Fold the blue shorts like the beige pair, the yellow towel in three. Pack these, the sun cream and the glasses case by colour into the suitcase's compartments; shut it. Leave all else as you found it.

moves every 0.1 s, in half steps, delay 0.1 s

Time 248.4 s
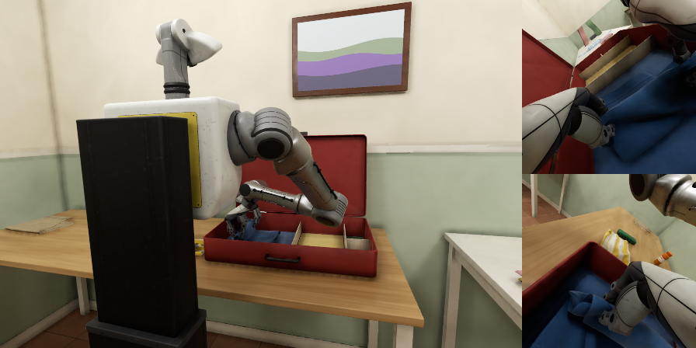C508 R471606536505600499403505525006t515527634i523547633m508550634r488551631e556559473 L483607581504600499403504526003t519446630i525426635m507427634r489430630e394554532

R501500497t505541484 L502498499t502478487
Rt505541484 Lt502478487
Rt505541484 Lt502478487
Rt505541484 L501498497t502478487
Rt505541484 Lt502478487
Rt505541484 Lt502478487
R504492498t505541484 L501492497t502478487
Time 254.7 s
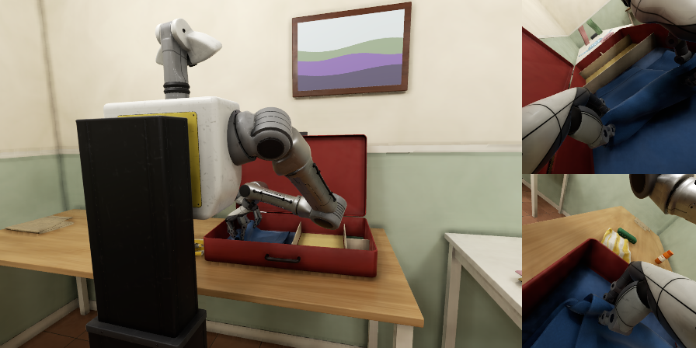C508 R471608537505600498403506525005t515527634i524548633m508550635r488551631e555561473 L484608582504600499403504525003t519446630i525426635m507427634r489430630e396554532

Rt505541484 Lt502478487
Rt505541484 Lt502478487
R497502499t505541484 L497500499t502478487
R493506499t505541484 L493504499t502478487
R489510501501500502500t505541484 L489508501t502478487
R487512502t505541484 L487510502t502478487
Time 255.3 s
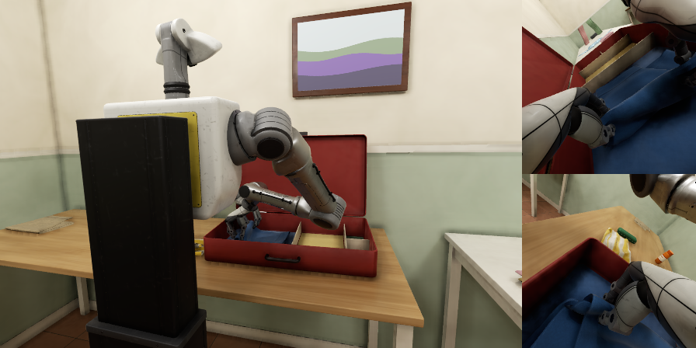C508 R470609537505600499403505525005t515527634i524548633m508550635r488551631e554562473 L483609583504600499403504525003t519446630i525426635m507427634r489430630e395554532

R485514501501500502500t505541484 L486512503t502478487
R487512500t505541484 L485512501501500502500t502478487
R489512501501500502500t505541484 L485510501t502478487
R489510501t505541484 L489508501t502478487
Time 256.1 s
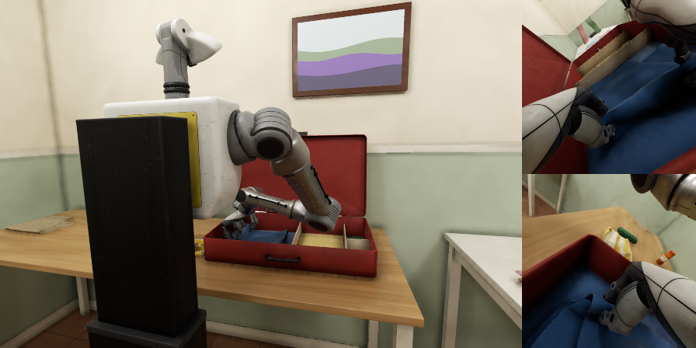C508 R466613538503600499403504526005t515527634i524548633m508550635r488551631e551564473 L479614584503600499403503525003t519446630i525427635m507427634r489430630e394555531

R499500498t505541484 L499498498t502478487
Rt504534488i497490495m498496497r500502500 Lt501485492i498515496m499506498r500500501
Rt501515496i502513503m499512501r500511501 Lt497508501i499503499m499498500r500493501
Rt499496500i501529503m501526501r500529501 Lt494530504i500493501m500491501r500487501
Rt498488500i499528501m500526500 Lt494534504i500489501m500489501r500487500
Rt497483501i498522499m498518499r501517499 Lt495531502i500488501r500492500
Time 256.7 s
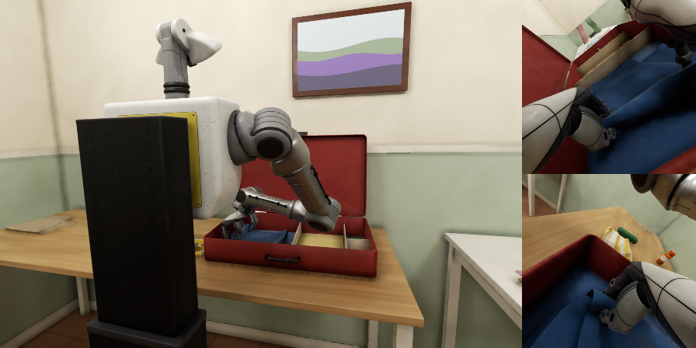C508 R466613538503600499403504526014t516532633i526561636m508563636r488565632e551564473 L478614584503600499403503525016t517457632i525426634m506424635r489423631e394555531

Rt499491500i499513498m498511499r500509499 Lt498513500i500495500
Rt500498500i499505499m499505500r500504499 Lt500502500
Ri500501500r500502500 Li500501500
hold
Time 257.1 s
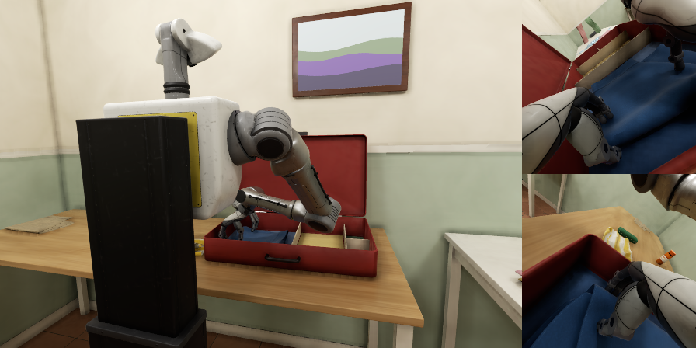C508 R466613538503600499403504526051t513517634i525584635m506584635r489584631e551564473 L478614584503600499403503525053t513484634i525416635m506416635r489416631e394555531

Lt500499500
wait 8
R499496498
R499494498 L499494498
R497492499 L497492499
R497492499 L497490499
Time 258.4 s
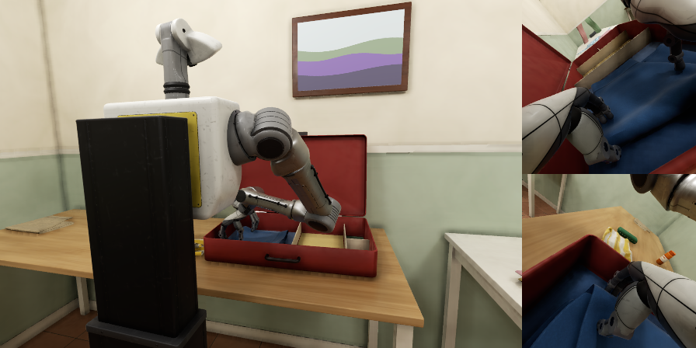C508 R466613538503600499403504526050t513518634i525584635m506584635r489584631e551564473 L478613584503600499403503525051t513483634i525416635m506416635r489416631e394555531

R497490499 L496490497
R497490499 L496488497
R497490499 L496490500
R497492499 L497492499
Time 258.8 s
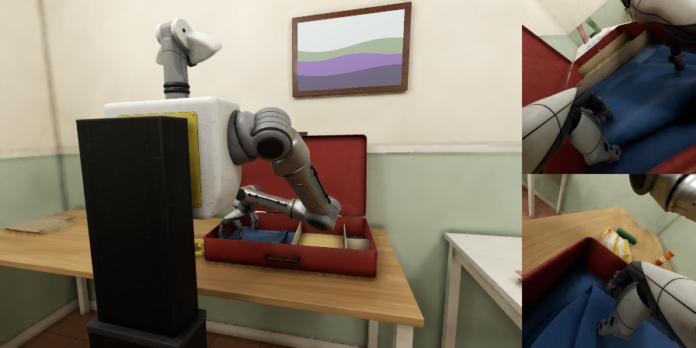C508 R466611539503600499403504526050t513518634i525584635m506584635r489584631e551563474 L478612584503600499403503525051t513483634i525416635m506416635r489416631e393555531

R499494498 L499494498
hold
hold
hold
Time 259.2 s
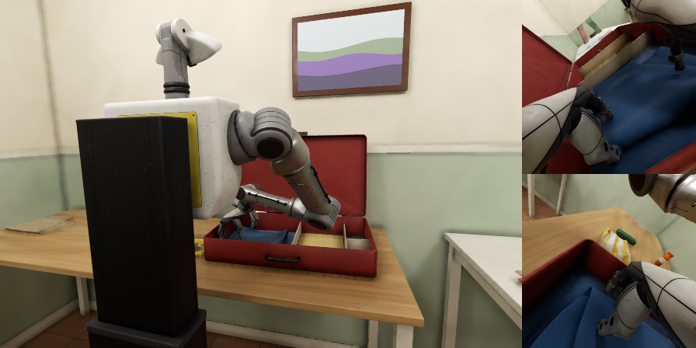C508 R465610539503600499403503525050t513518634i525584635m506584635r489584631e551563474 L478611584503600499403503525050t513483634i525416635m506416635r489416631e392554531

R501484497t500498500i500503500m500502500r500503500 L501484497t500502500i500497500m500498500r500497500
R501470497t499495500i500505500m500505500r500505500 L504468496t499504500i500495500m500495500r500495500e497486513
R501458497t499496500 L506456495m500496500
R503454496 L506452495
R505450497500502500500 L504450496499498498500
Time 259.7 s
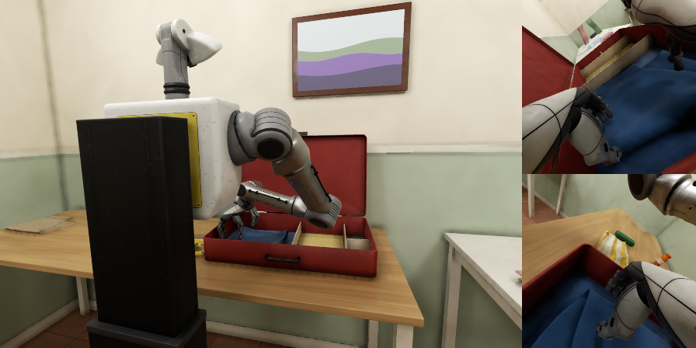C508 R465606538503600499403503526058t513514634i525588635m506588635r489588631e552562475 L478606584503600499403503525058t513486634i525412635m506412635r488411631e391553533

R506450495 L504450496
R507450496500502500500 L504450496500498500500
R509454496500504500500 L504452496500496500500
R511462495500504500500 L502458495500496500500
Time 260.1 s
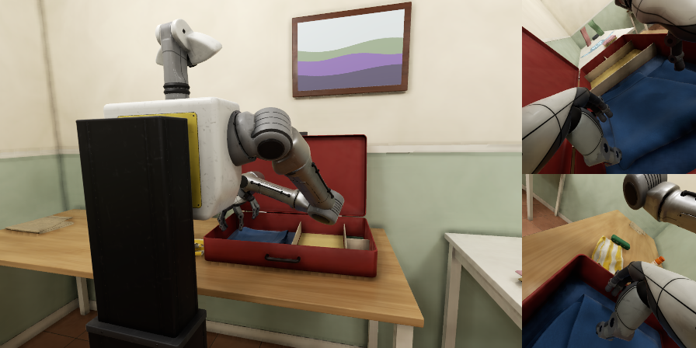C508 R467596538503600500404503527059t513513634i525588635m506589635r489589631e554558477 L479596583504600499403504524059t512486634i525411635m506412635r488411631e389550535

R514472493500504500500 L498466492500494500500
R521476492500508500500 L494470492500492500500
R524478490500510500500 L490474489499488498500
R532478488500514500500 L485474487500482500500
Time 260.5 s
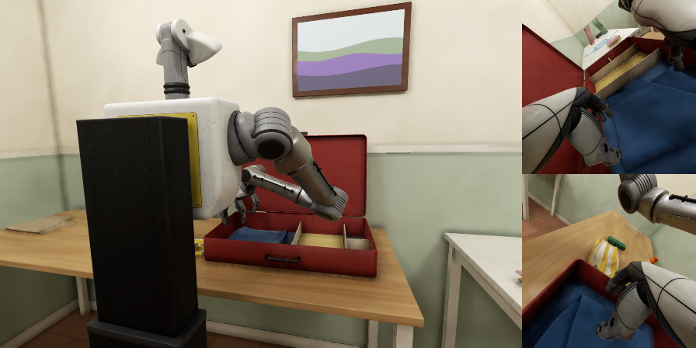C508 R470589537503600500405503531059t513513634i525588635m506589635r489589631e558556477 L479589582503600500402503520059t512486634i525411635m506412635r488411631e387549535

R539480485501516502500 L479474486500476500500
R546482484501518502500 L475476481500472500500
R547484483501520502500 L474478479500468500500
R550484484500524500500 L470482477500464500500
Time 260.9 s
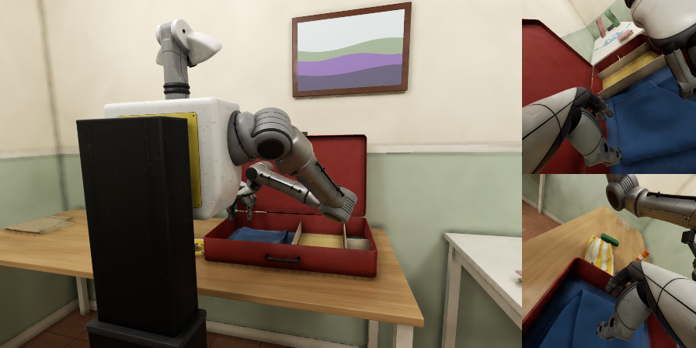C508 R477585535502600500409502541059t513513634i525588635m506589635r489589631e564556471 L475584580504600500400504504059t512486634i525411635m506412635r488411631e380551533

R550486484500526500500e525508456 L470484475500464500500
R548488485501524502500 L471486474500462500500
R544494485501524502500 L473488473498462501500
R536496487501522502500 L477492471500464500500
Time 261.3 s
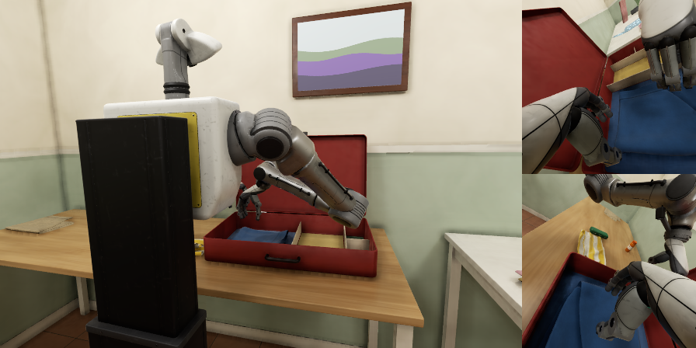C508 R488582532501600500417501556059t513513634i525588635m506589635r489589631e569557461 L469580576504600501403504478059t512486634i525411635m506412635r488411631e372556527

R529496490501522502500 L481496471500466500500
R523498493501520502500 L483498470500468500500
R519500493500518500500 L485498470500468500500
R518498496502518499500 L484500468501468502500
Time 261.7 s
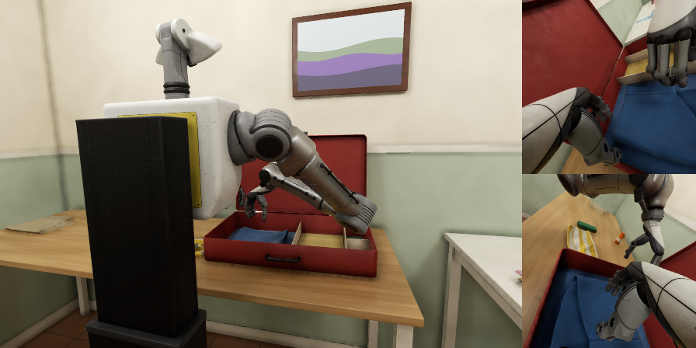C508 R494582530499600501427499568059t513513634i525588635m506589635r489589631e572559454 L465579570504600502411504454059t512486634i525411635m506412635r488411631e368562520

R518500496502518499500 L486500467501468502500
R519500497501518502500 L486500467501468502500
R519500497501518502500 L487500466500470500500
R517498498503518501500 L487502466500470500500
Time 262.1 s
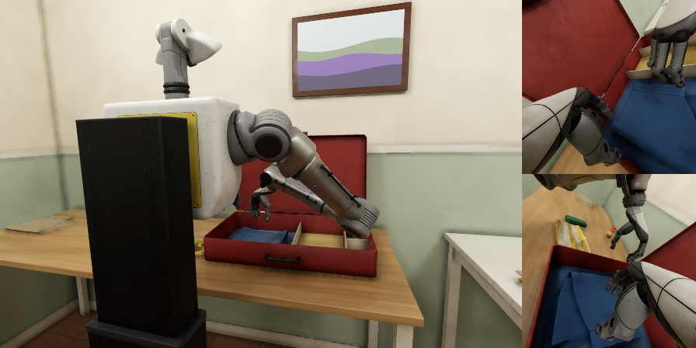C508 R498582529499600502437498577059t513513634i525588635m506589635r489589631e572561449 L462579564503600503425505434059t512486634i525411635m506412635r489411631e369568514

R515498499502516499500 L486502467501470502500
R513500500502516499500 L487502466501470502500
R513500503503516501500 L487502466501472502500
R513500503503514501500 L488502468501472502500
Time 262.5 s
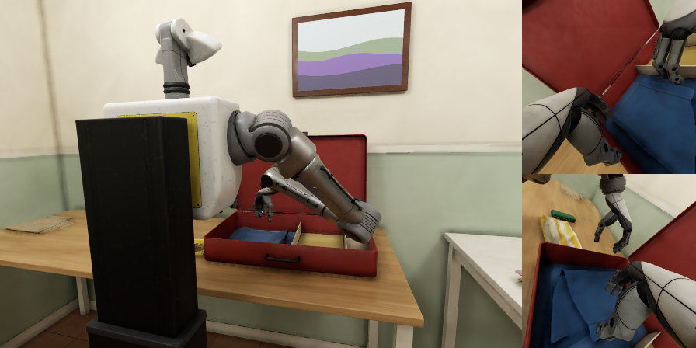C508 R501582529498600503445497584059t513513634i525588635m506589635r489589631e572563446 L459579558503600504439505421059t512486634i525411635m506412635r489411631e371574508

R511500504502514499500 L488502468501474502500
R508500503500514500500 L488504468500474500500
R508500503503512501500 L488504468500476500500
R506500504503512501500 L489506470501476502500
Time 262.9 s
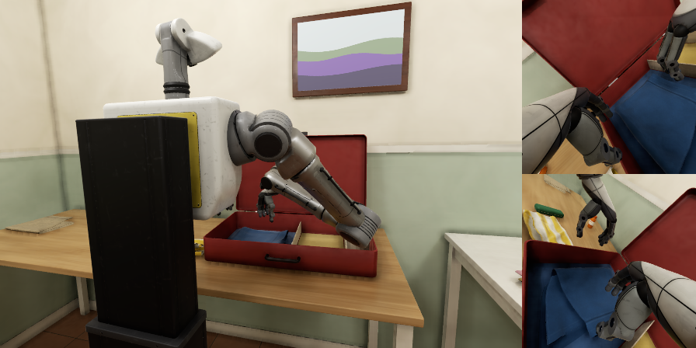C508 R504582530498600504455496589059t513513634i525588635m506589635r489589631e570565444 L457580552502600505455506411059t512486634i525411635m506412635r489411631e374579502

R506500504502512499500 L492504470501478502500
R504500504500510500500 L492504470501480502500
R504500504502508499500 L491504473500480500500
R504500504502508499500 L492506475500482500500
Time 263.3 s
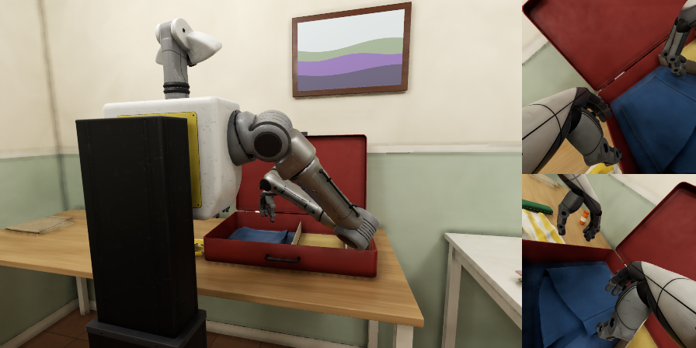C508 R506583531498600505463494593059t513513634i525588635m506589635r489589631e569567443 L455581546502600506473507404059t512486634i525411635m506412635r489411631e378582496

R502500504502508499500 L493504477500482500500
R502500504503508501500 L493504477501484502500
R502500504503508501500 L494504479501486502500
R501500502500506500500 L496502482501488502500
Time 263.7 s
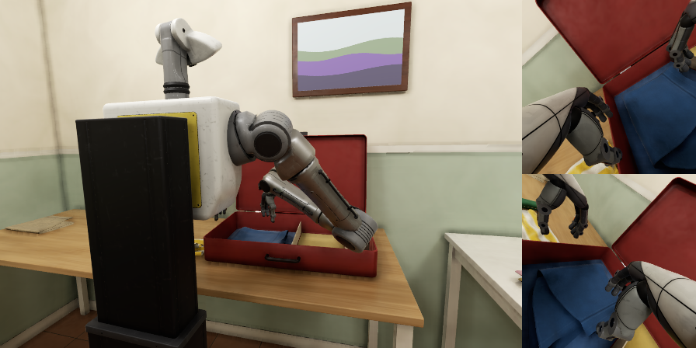C508 R507583533498600506468493595059t513513634i525588635m506589635r489589631e567568443 L453582541501600507486507401059t512486634i525411635m506412635r489411631e381585492

R499500503500504500500 L495502485500488500500
L496502491
hold
hold
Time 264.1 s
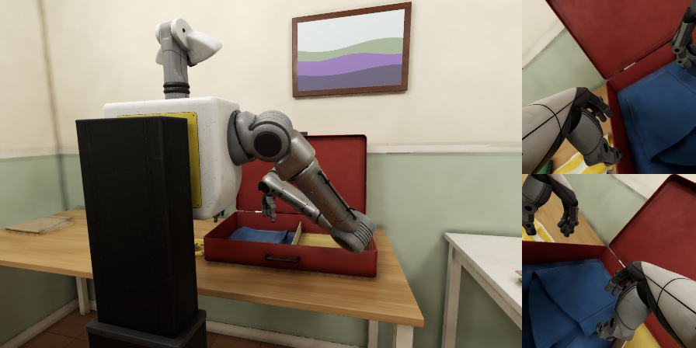C508 R507583534498600507471493596059t513513634i525588635m506589635r489589631e566569443 L452583538501600507493507401059t512486634i525411635m506412635r489411631e382586489

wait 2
B499502500
B497510500
B495521500
L492498497 B492532500
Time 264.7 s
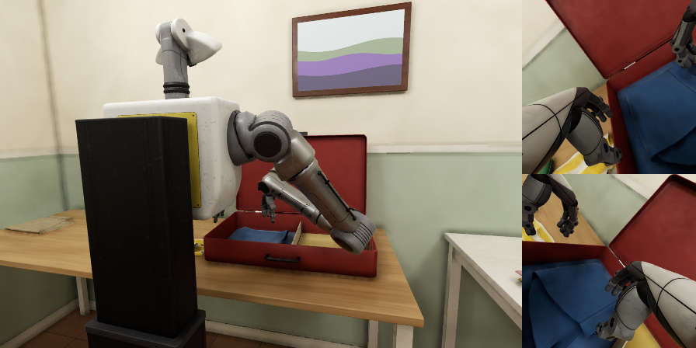C508 R506584533498600507471493596059t513513634i525588635m506589635r489589631e565569443 L451583538500600507493507400059t512486634i525411635m506412635r489411631e381586489

B489542501
B487551501
B485558500
B484563500
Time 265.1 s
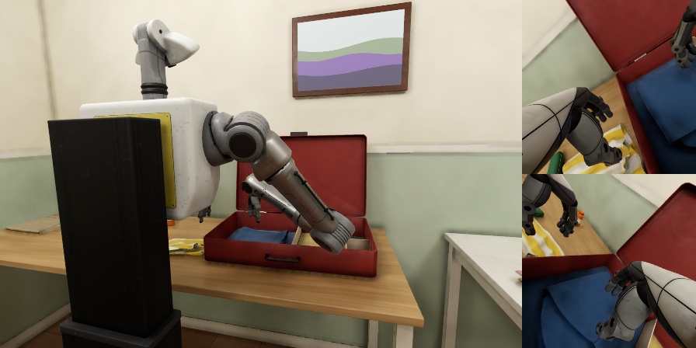C508 R488583534498600507471493596059t513513634i525588635m506589635r489589631e548569444 L434583539500600507493507400059t512486634i525411635m506412635r489411631e364586490

B483567501
B483569501
B482568501
B483565500
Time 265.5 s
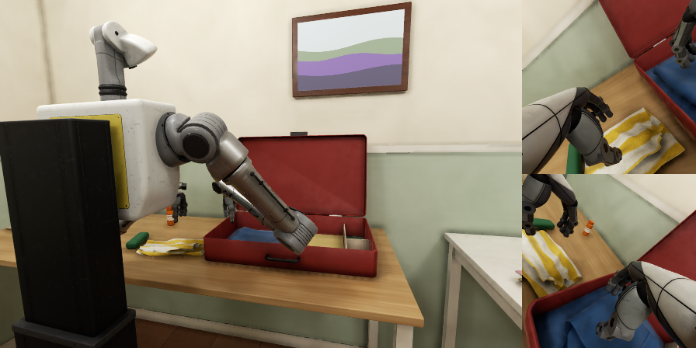C508 R461583536498600507471493595059t513513634i525588635m506589635r489589631e520569445 L406583540500600507493507400059t512486634i525411635m506412635r489411631e336586491

B484561500
B486554501
B488546501
B491536500
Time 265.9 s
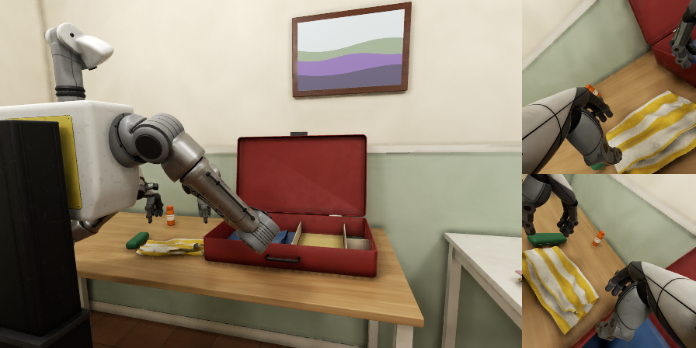C508 R437583536498600507471493595059t513513634i525588635m506589635r489589631e494569446 L382583541501600507493507400059t512486634i525411635m506412635r489411631e310586492

B494526500
B497514500
hold
hold
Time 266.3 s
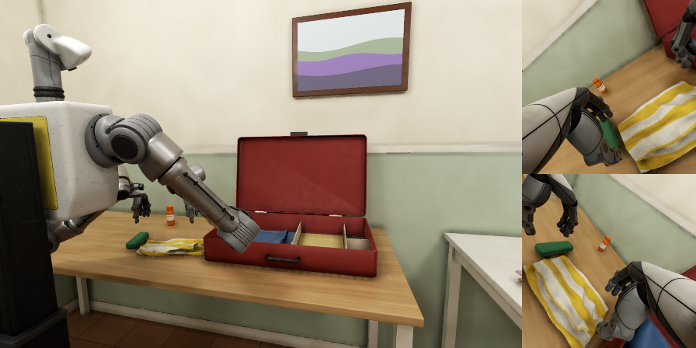C508 R422583537498600507471493595059t513513634i525588635m506589635r489589631e483569447 L367583542501600507494507400059t512486634i525411635m506412635r488411631e299586492

hold
hold
hold
hold
